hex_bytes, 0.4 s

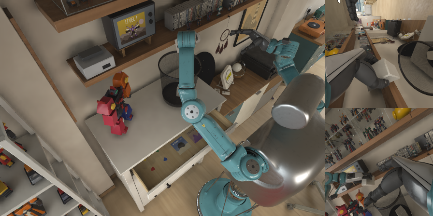R 340 560 813, -96 17 -22, -26 -26 93, 96, tips 15 -12 123, 21 106 124, 4 106 125. L 103 604 871, -40 67 62, -82 4 -57, 47, tips 16 -14 124, 21 -74 125, 4 -78 126. Camera 2181, -1 79 61, 100 1 0

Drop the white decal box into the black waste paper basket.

800800800800800800000800800800800800800800800800B3E722C1F619A8C8C4AA67F07F87F5800800800800800800
